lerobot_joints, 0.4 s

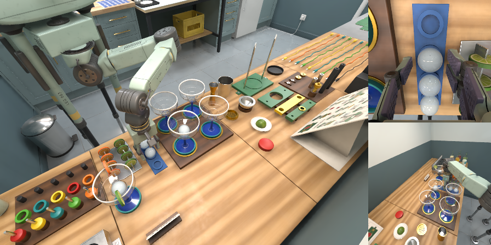R joints -54 103 86 122 77 87 -54, 626 -58 45, 0 0 -100, -25 -97 0, 56. Torso joints 605. Base. Camera 986 -236 605, -46 49 -74, 76 64 -5
{"j1.pos": -53.9, "j2.pos": 102.6, "j3.pos": 85.9, "j4.pos": 122.2, "j5.pos": 77.3, "j6.pos": 86.7, "j7.pos": -53.7, "grip.pos": 47, "t1.pos": 604.6, "forward.pos": 0.0, "left.pos": 0.0, "turn_left.pos": 0.0}

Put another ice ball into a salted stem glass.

{"j1.pos": -53.9, "j2.pos": 102.3, "j3.pos": 86.5, "j4.pos": 122.3, "j5.pos": 78.0, "j6.pos": 86.3, "j7.pos": -53.9, "grip.pos": 47, "t1.pos": 604.6, "forward.pos": 0.0, "left.pos": 0.0, "turn_left.pos": 0.0}
